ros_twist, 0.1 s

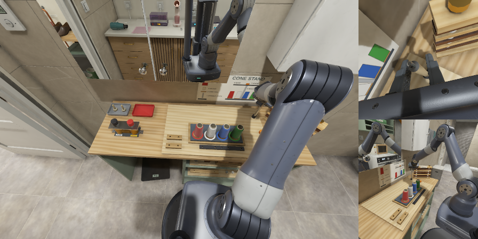R 666 -192 147, 51 -42 -75, -64 -77 0, 28. Base. Camera 14 170 718, 58 14 -80, 23 -97 0

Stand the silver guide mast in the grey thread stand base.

twist: {linear: {x: -0.001, y: 0.004, z: 0.002}, angular: {x: 0.00, y: 0.00, z: 0.00}}
gripper: {position: 0.002}
cmd_vel: {linear: {x: 0.000, y: 0.000}, angular: {z: 0.00}}
